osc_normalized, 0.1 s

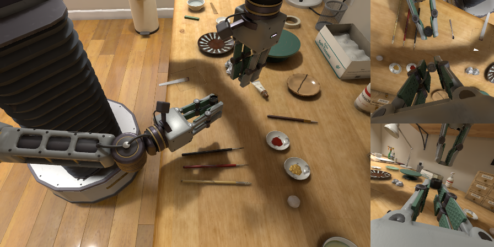R 657 250 116, 19 98 0, 98 -19 0, 20. L 684 330 198, -1 -1 -100, -99 14 1, 21. Camera 891 -51 562, -45 39 -80, 70 72 -3

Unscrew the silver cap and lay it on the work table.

[0.000, 0.000, 0.000, 0.000, 0.000, 0.000, 0.80, 0.019, 0.049, -0.118, -0.003, 0.001, -0.102, 0.81]
